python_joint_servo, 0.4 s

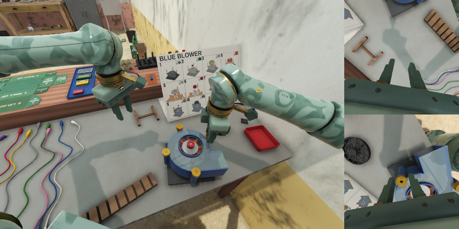R joints 87 18 -80 98 -141 121 118, 457 -36 137, 0 0 -100, -99 -16 0, 33. L joints 113 59 -99 120 134 -109 -10, 422 258 206, 0 0 -100, -96 26 0, 34. Torso joints 309. Base. Head 15 46. Camera 156 21 525, 67 18 -72, 26 -97 0
right.servo_j([1.520, 0.314, -1.404, 1.716, -2.460, 2.105, 2.068])
right.gripper.move(0.033)
left.servo_j([1.974, 1.027, -1.720, 2.089, 2.334, -1.907, -0.171])
left.gripper.move(0.034)
torso.move(0.309)
base.move(0.000, 0.000, 0.000)
head.move(0.263, 0.801)

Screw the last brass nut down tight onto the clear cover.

right.servo_j([1.629, 0.323, -1.536, 1.714, -2.284, 1.942, 1.291])
